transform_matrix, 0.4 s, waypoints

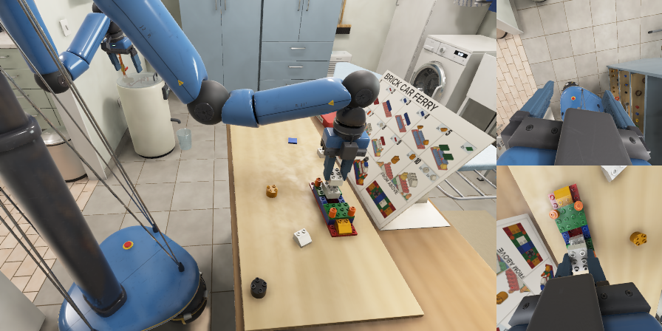R 333 -661 106, 0 0 -100, -57 82 0, 30. L 412 304 160, 21 5 -98, 34 -94 2, 94. Base. Camera -226 -781 531, 65 45 -61, 59 -81 2
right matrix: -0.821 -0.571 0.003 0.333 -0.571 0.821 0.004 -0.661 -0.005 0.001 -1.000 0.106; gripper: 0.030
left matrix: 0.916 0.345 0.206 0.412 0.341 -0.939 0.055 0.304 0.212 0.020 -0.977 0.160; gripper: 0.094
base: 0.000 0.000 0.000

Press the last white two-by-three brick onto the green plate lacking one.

right matrix: -0.752 -0.659 -0.003 0.294 -0.659 0.752 0.004 -0.695 0.000 0.005 -1.000 0.092; gripper: 0.000
left matrix: 0.919 0.332 0.212 0.412 0.328 -0.943 0.055 0.304 0.218 0.019 -0.976 0.160
base: 0.000 -0.001 -0.001
